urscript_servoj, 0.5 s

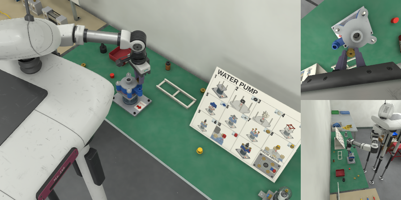R joints -58 100 92 122 83 84 -35, 647 -21 146, 0 1 -100, 48 88 1, 23. Torso joints 668. Base. Camera -206 -543 1250, 55 30 -78, 47 -88 -1
servoj([-1.0109, 1.7415, 1.6074, 2.1329, 1.4449, 1.4581, -0.6107])
rq_move(202)
set_torso([0.668])
set_base([0.000, 0.000, 0.0000])

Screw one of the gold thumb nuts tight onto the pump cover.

servoj([-1.0067, 1.6916, 1.5828, 2.1237, 1.4689, 1.5077, 0.4944])
rq_move(216)
set_torso([0.667])
